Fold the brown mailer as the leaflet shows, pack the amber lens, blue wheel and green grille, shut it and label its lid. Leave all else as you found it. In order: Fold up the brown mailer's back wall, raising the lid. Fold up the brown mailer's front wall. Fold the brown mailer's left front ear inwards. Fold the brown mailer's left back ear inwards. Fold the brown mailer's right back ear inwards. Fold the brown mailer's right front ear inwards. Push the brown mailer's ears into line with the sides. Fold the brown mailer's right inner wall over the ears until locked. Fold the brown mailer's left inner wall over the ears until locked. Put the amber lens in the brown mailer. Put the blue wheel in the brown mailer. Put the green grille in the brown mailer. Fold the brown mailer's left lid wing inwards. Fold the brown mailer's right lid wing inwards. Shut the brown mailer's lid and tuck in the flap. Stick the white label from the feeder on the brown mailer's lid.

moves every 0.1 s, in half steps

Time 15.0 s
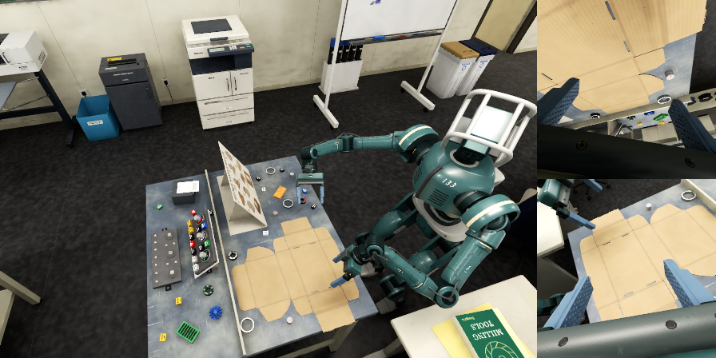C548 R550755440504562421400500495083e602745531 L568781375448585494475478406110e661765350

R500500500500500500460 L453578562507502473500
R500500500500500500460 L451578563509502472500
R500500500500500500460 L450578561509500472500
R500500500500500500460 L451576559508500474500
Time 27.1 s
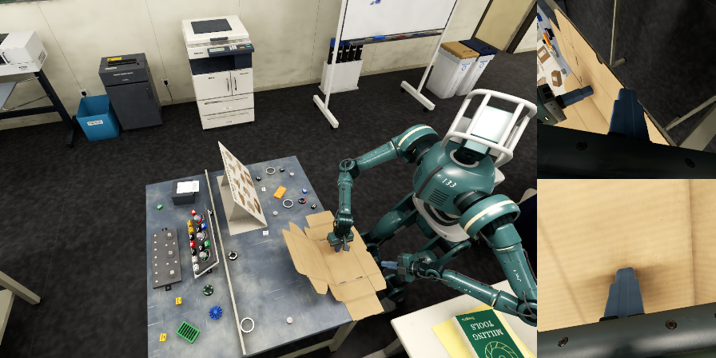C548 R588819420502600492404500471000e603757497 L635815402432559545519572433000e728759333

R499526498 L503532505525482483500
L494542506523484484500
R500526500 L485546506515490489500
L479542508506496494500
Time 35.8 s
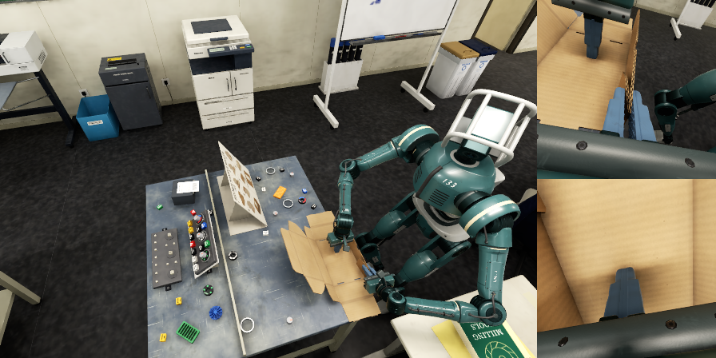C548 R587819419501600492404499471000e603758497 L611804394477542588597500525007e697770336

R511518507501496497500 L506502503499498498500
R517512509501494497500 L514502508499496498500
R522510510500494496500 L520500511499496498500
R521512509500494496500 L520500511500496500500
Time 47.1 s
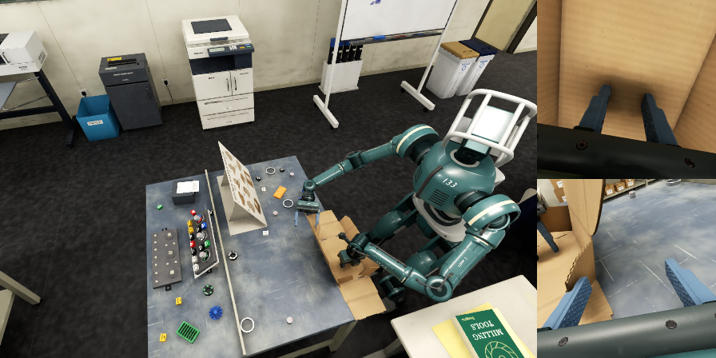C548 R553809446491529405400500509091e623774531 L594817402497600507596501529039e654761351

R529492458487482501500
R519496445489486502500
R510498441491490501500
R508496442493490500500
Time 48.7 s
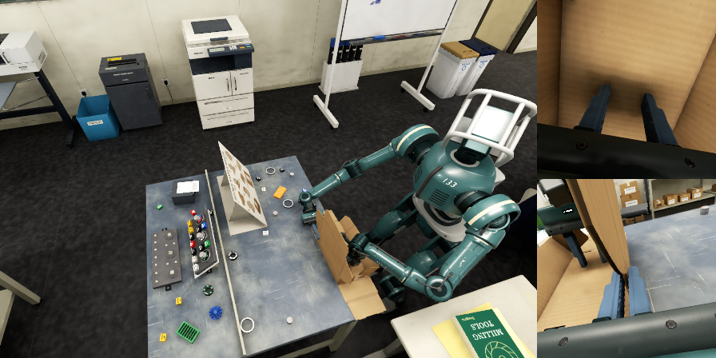C548 R567805428528517406404500471007e615773513 L594817402497600507596501529039e654761351

R502502496500498500497
hold
hold
R497502499500500500503
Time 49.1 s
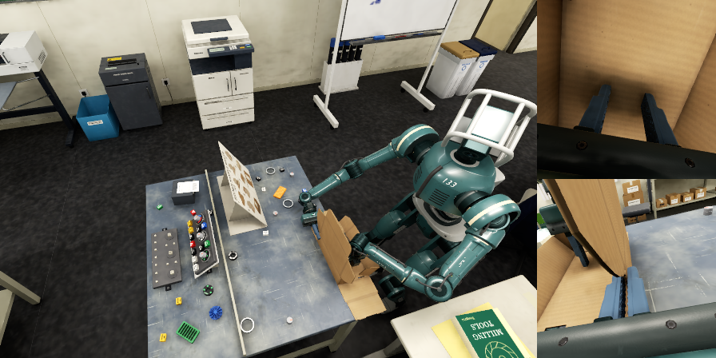C548 R568805428529517406404499470005e615773513 L594817402497600507596501528039e654761351

hold
hold
hold
R499502498499500498528
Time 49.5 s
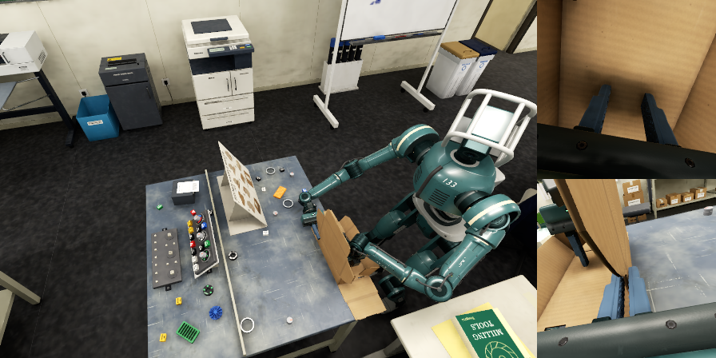C548 R568805428529518406405499470007e615773512 L594817402497600507596501528039e654761351

hold
hold
hold
R497502502502502499500
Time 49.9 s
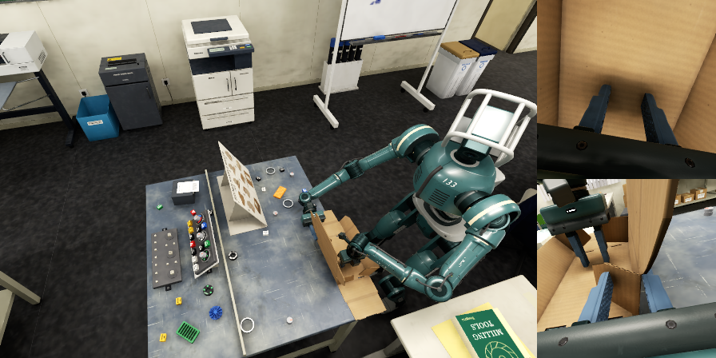C548 R568805428529517406405499470036e615773512 L594817402497600507596501528039e654761351

R492502518507506500497
R486502543515514503500
R493500567524522505500
R511500579530526503526
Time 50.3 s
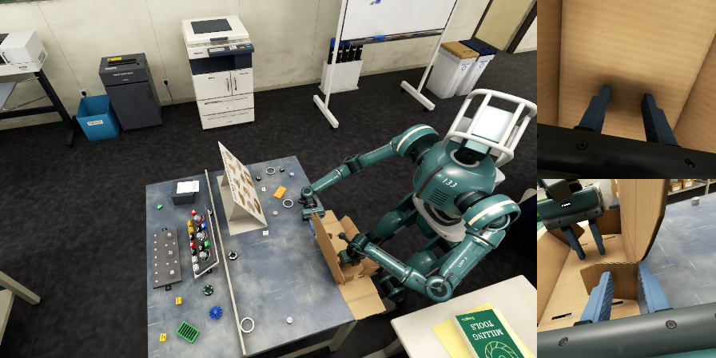C548 R566805435520527406402500479033e618773524 L594817402497600508596501528039e654761351

R541500578528518505500 L503526501502500499500
R563502572524506505500
R578504566518494503500
R583506563513486502500e538464577
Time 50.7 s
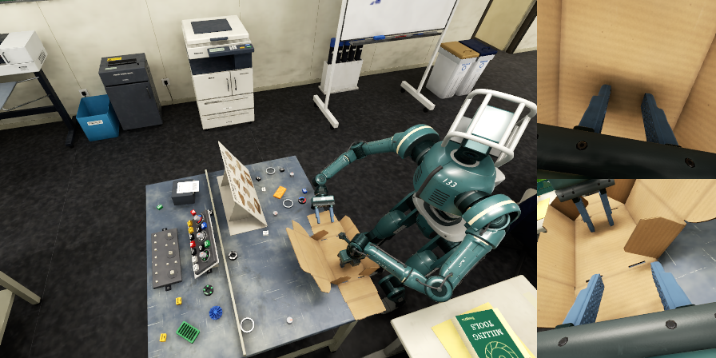C548 R579805452512545411401500486059e628768547 L594817402497600507596501528039e654761351

R584508560510484501500
R584508560510482501500
R586510556509484499500
R587514551507486500500
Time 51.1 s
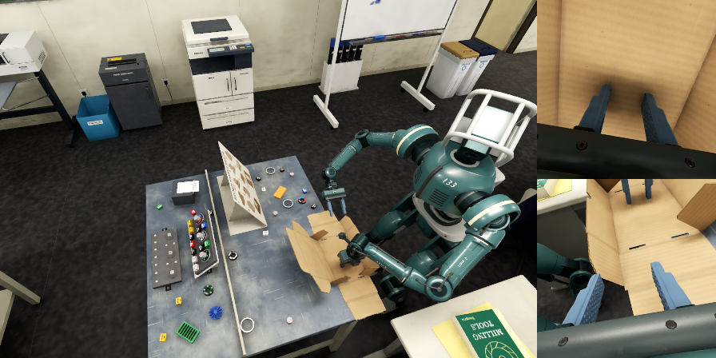C548 R597806464521551417403500475059e636759561 L594817402497600507596501528039e654761351

R590522543504490500500
R590528531
R577528492
R554520450500500500520
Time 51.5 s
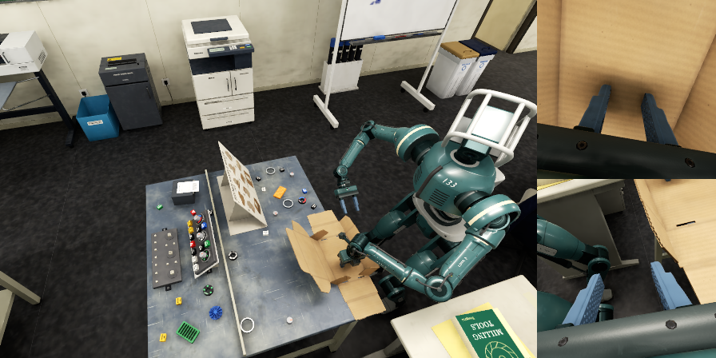C548 R615811470524553419404500471059e644753569 L594817402497600507596501528039e654761351

R512506442499500498500
R473496458496500498500
R451492475494498497500
R446490483494500497500
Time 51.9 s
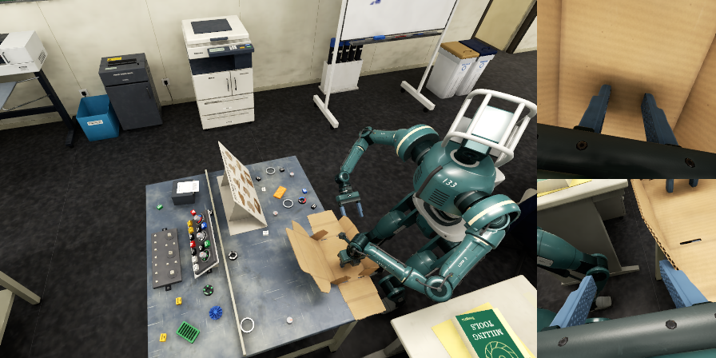C548 R613811461525550417404500471079e641760564 L594817402497600507596501528039e654761351

R447490480494500497500
R449488476494500497500
R465488465494500497500
R485492451495500499500
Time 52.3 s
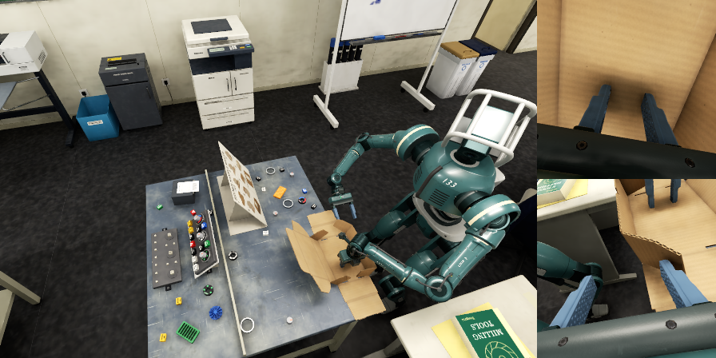C548 R604808455526546415404501471079e637765557 L594817402497600507596501528039e654761351

R506494443495500499500
R518496443
R522496446497500499500
R518494452497500499460
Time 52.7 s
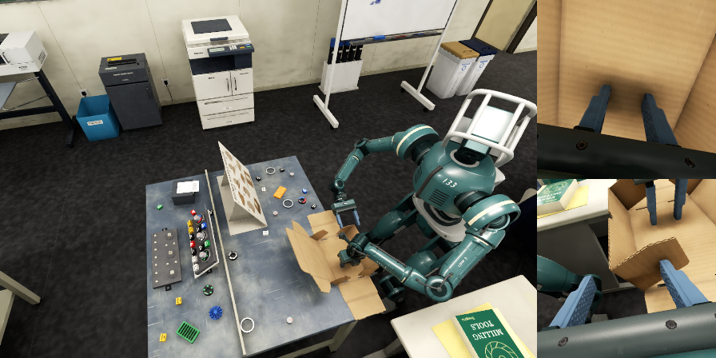C548 R607807444527543414404500471079e635770551 L594817402497600507596501528039e654761351

R508494465497500499460
R496498481500500500460
R488500491500500500460
R486502492500500500460
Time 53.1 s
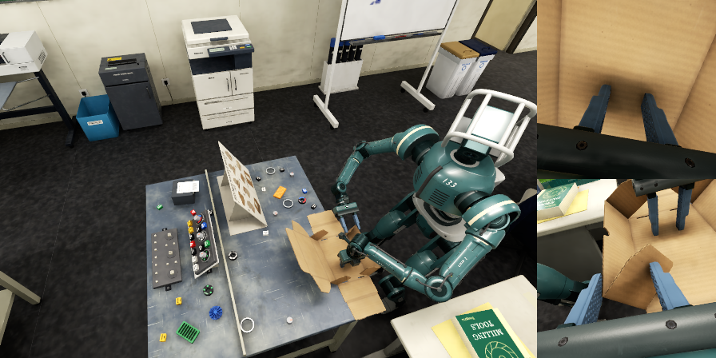C548 R608806439527542413404500471052e634771548 L594817402497600507596501528039e654761351

R483502491500500500460
R483502491500500500465e488498491
R486500492
R486502492
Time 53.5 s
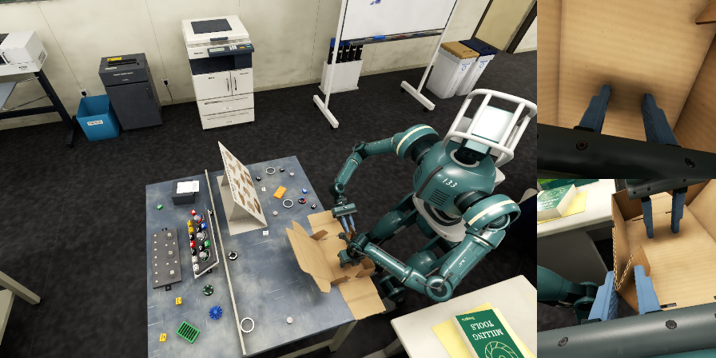C548 R605805437527542413404500471016e632771547 L594817402497600507596501528039e654761351

R490502494
hold
hold
R497502499501500497528
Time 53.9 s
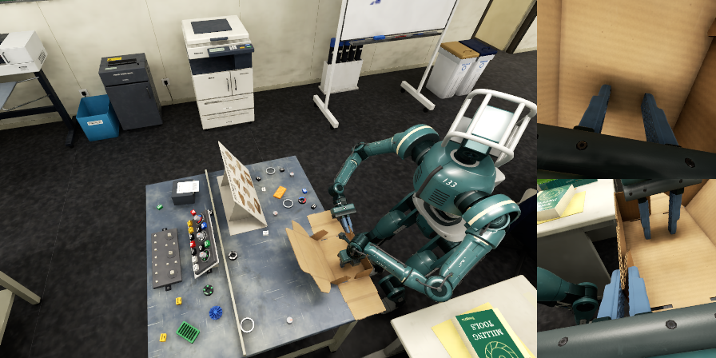C548 R604805437526542413404500471007e631771546 L594817402497600507596501528039e654761351

hold
R497502499500500500500
hold
hold
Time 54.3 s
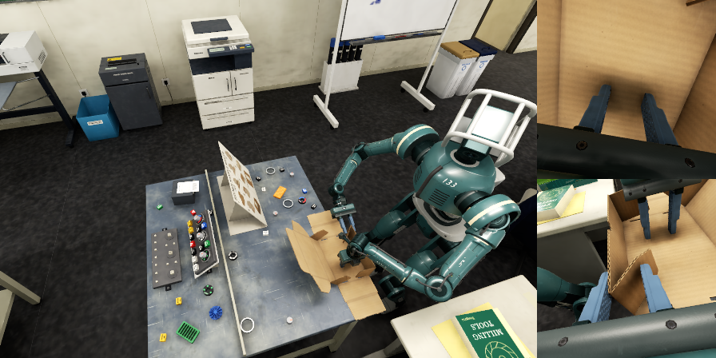C548 R604806437526542413404500471036e631771546 L594817402497600507596501528039e654761351

R497502499500500500497
hold
hold
R495502507502500499500
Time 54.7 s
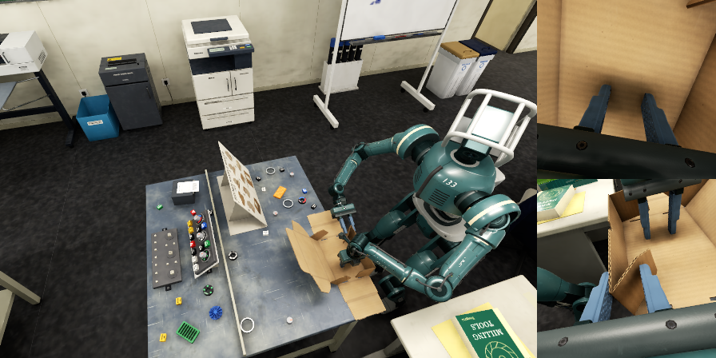C548 R604805437526542413404500471033e631772546 L594817402497600507596501528039e654761351

R490500527504500500500
R479494547505500501540
R465484560507498500540
R452468553504498500540
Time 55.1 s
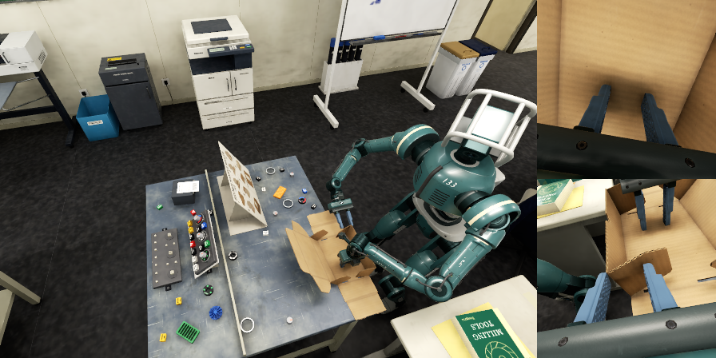C548 R600804445526546415404500471046e631767551 L594817402497600507596501528039e654761351

R442450527497500499540
R442444492489500497540
R454448453479500491540
R471460434473500490537
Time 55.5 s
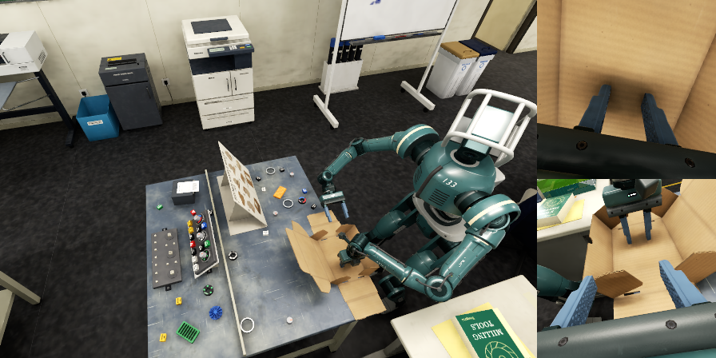C548 R589793445527539412404500470082e626766547 L594817402497600507596501528039e654761351

R484474440477500492500
R489484460484500496500
R493492481
hold
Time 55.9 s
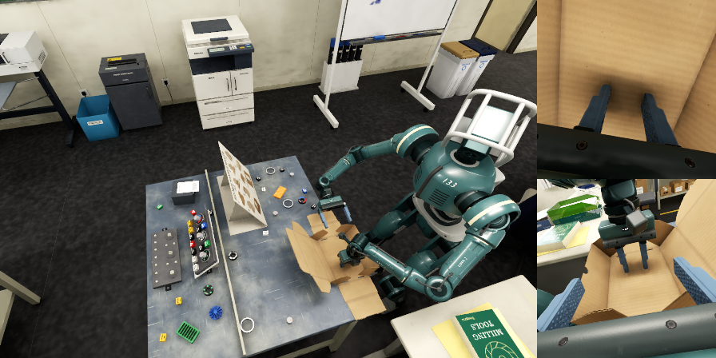C548 R587788436529526408405500470110e624771539 L594817402497600508596501528039e654761351

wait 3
R497504499
hold
R499504498
hold
hold
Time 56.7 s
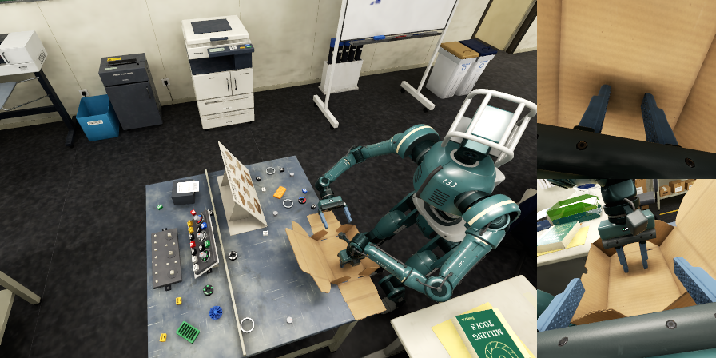C548 R587789436529526408405500470110e625771539 L594817402497600508596501528039e654761351

hold
R496514493497500506500
R495524487495500515500
R492536486494500522500
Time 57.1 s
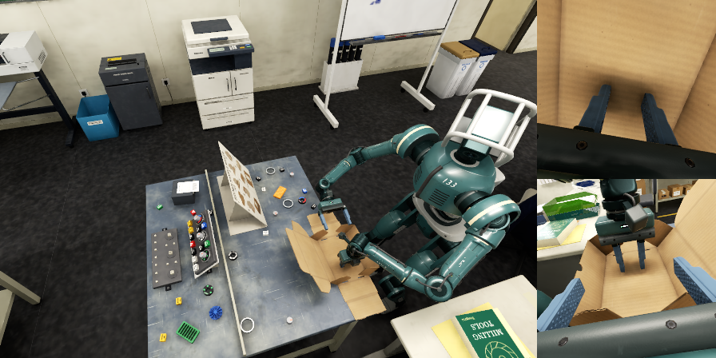C548 R587792434527526407405493470110e625772538 L594817402497600508596501528039e654761351

R484540488494500522496
R475536489496500514500
R468524489499500503500
R475528493506500490500
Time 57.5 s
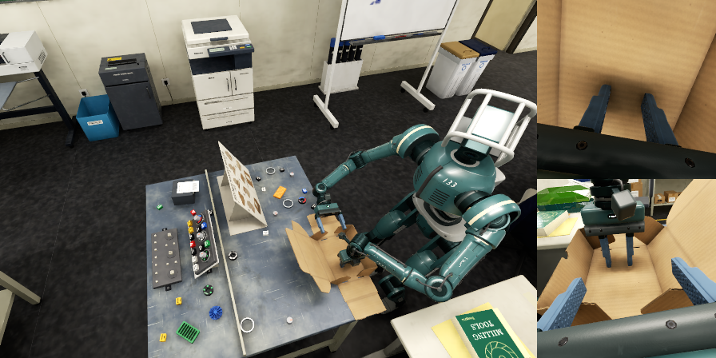C548 R582797432525525407406485471105e625775533 L594817402497600508596501528039e654761351

R488530495507500480495
R499524498505500485500
R504522500504502495487
R507526500
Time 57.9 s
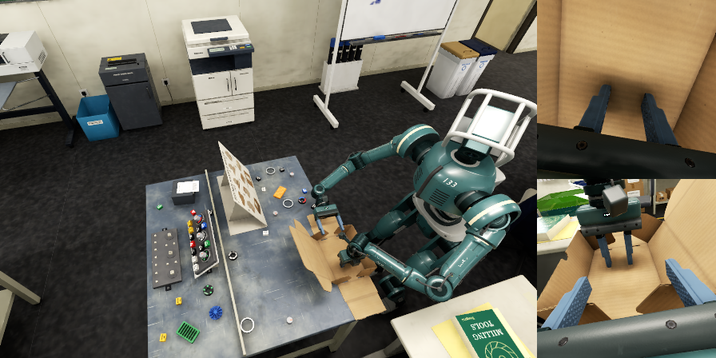C548 R582798432526525407405491471087e623775530 L594817402497600508596501528039e654761351

R507526500505500497483
R507526500505500497500
R507526500504500495484
R507528500504500495500
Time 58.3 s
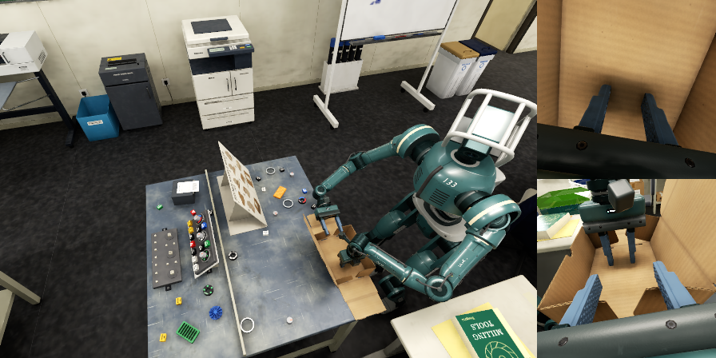C548 R584799431527524407405490470061e625776531 L594817402497600508596501528039e654761351

R507526500504500495485
R507528500506500494500
R506526499507500492486
R507528500506500487500
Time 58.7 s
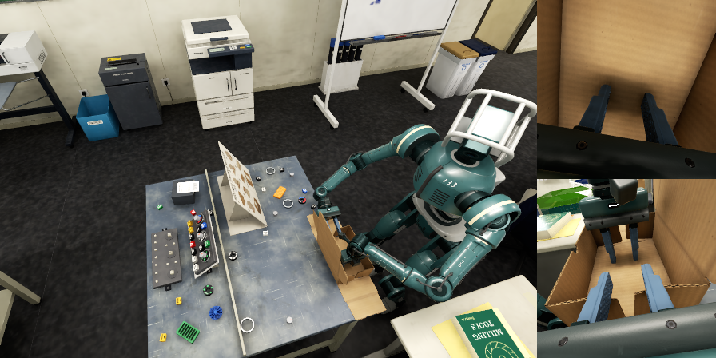C548 R585801431527525407405493470035e625776531 L594817402497600508596501528039e654761351

R507526500507500484493
R505526501
R503524501
hold
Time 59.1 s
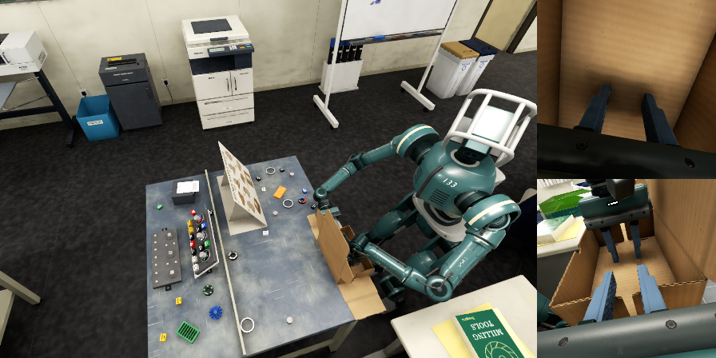C548 R586802431529525407405498470027e625777530 L594817402497600508596501528039e654761351

hold
R503524501505500493500 L503502501503500498500
R504528500507500489500 L502482499509500499500
R504528500507502489500 L502474496522500506500
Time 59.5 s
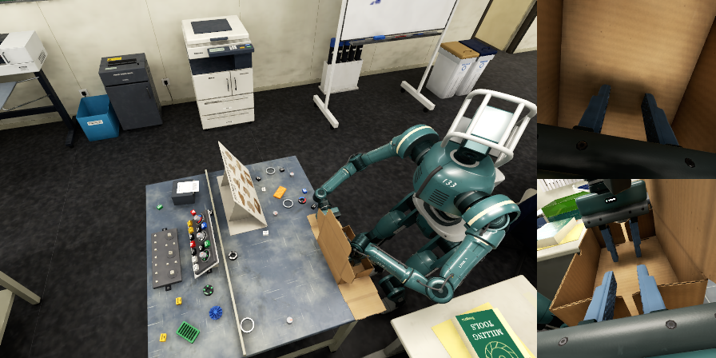C548 R586803430530524408405502470027e625777530 L595815402497599512596500528040e655761350

R504530502508502491500 L500478493534500510500
L501490490539498512500
L498492489541498511500
L499494491541498511500
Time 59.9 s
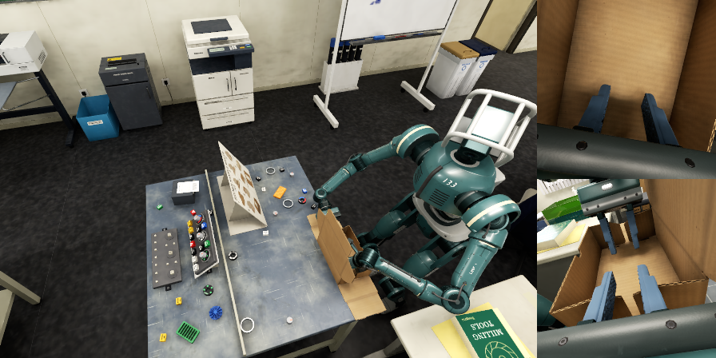C548 R586802430530524407405504471028e625777529 L595812400488591539596500529040e666762343

L498500489538500510500
L499518491527500507500
L499534491514500504500
L500540493
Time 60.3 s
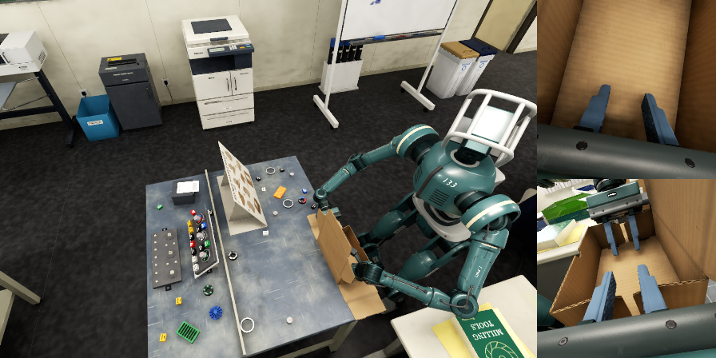C548 R586803430529524407404504471028e625777529 L595816398484583553596500529040e673766340

L500536496
L502532496
L503530498501500497500
hold
L504530500501500497500
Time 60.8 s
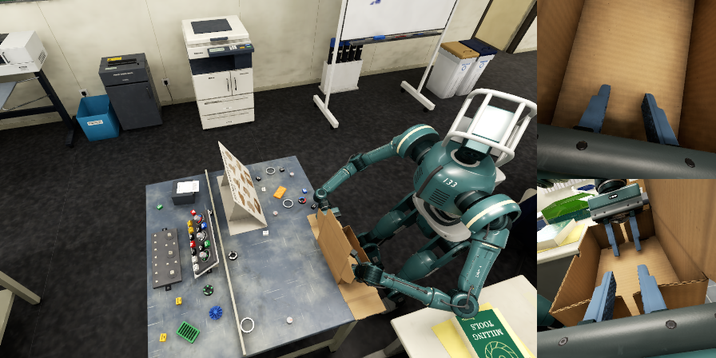C548 R586803430529524407404504471028e625777529 L595816397483583553596501529040e674766341

R503528505
R503510505
R503492512506498494472e493486520
R500478539504498495500
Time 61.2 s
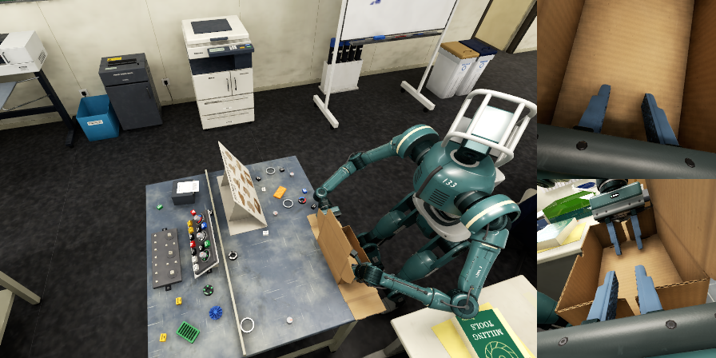C548 R587801432530525408405506470018e624776531 L595816397483582554596501529040e674766340

R493470571503500498500
R496480588503498510500
R500494588506494522500
R508508569508492534500
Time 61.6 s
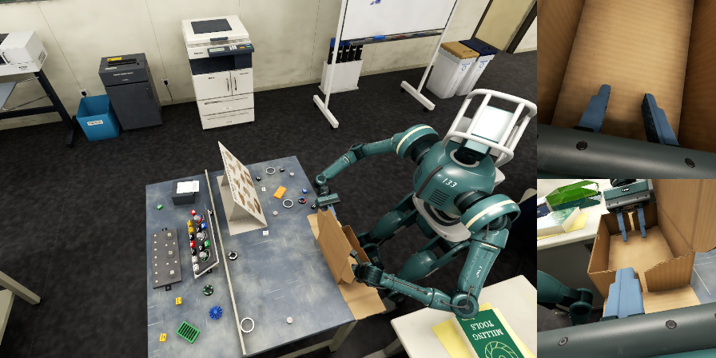C548 R586798449529532410405497468000e627770544 L595816397483582554596501529040e674766340

R515514549511490542500
R518518536511490547500
R518520531511490547500
R518520531513490546500
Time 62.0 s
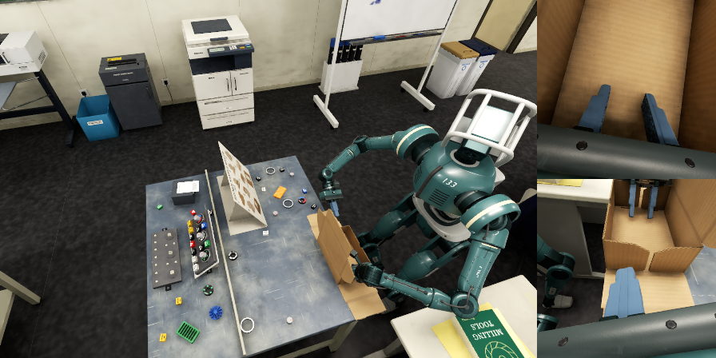C548 R591801457522547415414468460000e632765554 L595816397483582554596501529040e674766340

R520520530512488544500
R519520528510488545500
R519520528511490547500
R518518531511490547500
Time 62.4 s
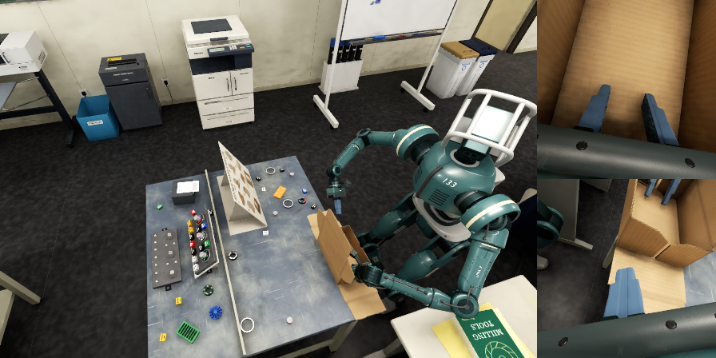C548 R595805464509560420433445451000e638760562 L595816397483582554596501529040e674766340

R518518531510490545500
R518520531512490544500
R519522528513490546500
R517524529511490547500
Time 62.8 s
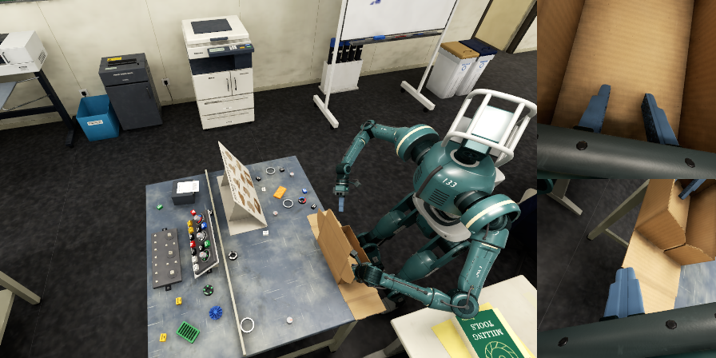C548 R599809471493566425458430442000e643752569 L595816397483582554596501529040e674766340

R515532530510490545500
R507554528510492538500
R498580524508494530500
R487596517505496516500
